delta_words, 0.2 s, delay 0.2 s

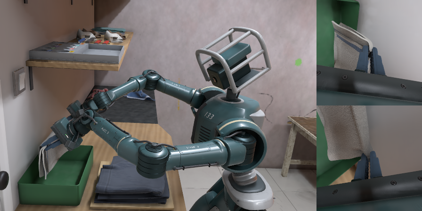R -380 504 1190, -81 58 -4, -58 -81 -3, 6. L -375 504 998, -81 57 11, -58 -82 -2, 7. Base. Camera 1516, 2 31 95, 100 -6 0

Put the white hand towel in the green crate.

R left 37 down 26 near 1 tipleft 4 close 1 L left 36 down 25 near 1 tipleft 4 close 2 B500500500
